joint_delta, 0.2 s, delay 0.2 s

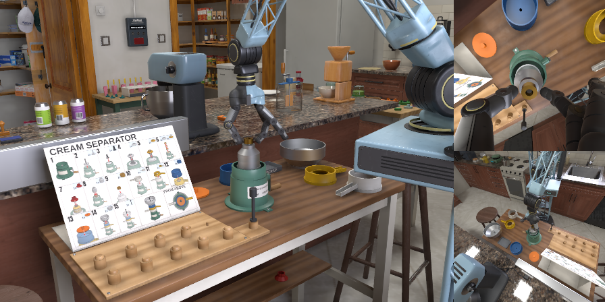R joints -49 34 -47 119 33 42 117, 606 101 220, -1 -4 -100, -71 -70 3, 43, tips 0 -34 175, 30 115 165, 0 32 178, -30 115 165. Torso joints 563. Base. Camera -263 1158 573, 65 -71 -28, -74 -67 -3

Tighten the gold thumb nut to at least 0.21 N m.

R544472561507447467305501t500500500i500509492m500500500r500509493 B500500500
